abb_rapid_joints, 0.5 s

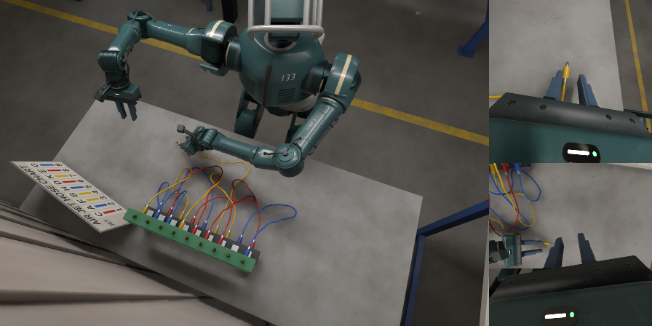R joints 120 97 -97 119 -86 94 13, 361 -432 1033, 32 6 -95, 17 -99 0, 28. L joints 82 -12 -107 84 -93 31 -6, 306 -281 844, -11 -67 -73, -98 19 -3, 29. Torso joints 352. Base. Camera 742 191 1935, -36 -18 -91, -37 93 -3
T_ROB_R: MoveAbsJ [120.5,97.4,-97.0,119.4,-85.8,93.7,13.2], vmax, fine, tool0;
T_ROB_R: g_MoveTo 28.4;
T_ROB_L: MoveAbsJ [82.4,-11.8,-107.1,83.6,-93.2,30.9,-5.9], vmax, fine, tool0;
T_ROB_L: g_MoveTo 28.5;
Set_torso [351.9];
Set_base [0.0,0.0,0.0];

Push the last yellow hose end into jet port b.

T_ROB_R: MoveAbsJ [120.4,97.4,-97.0,119.5,-85.8,93.6,13.2], vmax, fine, tool0;
T_ROB_L: MoveAbsJ [81.6,-14.8,-109.9,79.9,-96.4,28.5,-1.3], vmax, fine, tool0;
Set_base [0.1,0.0,0.0];
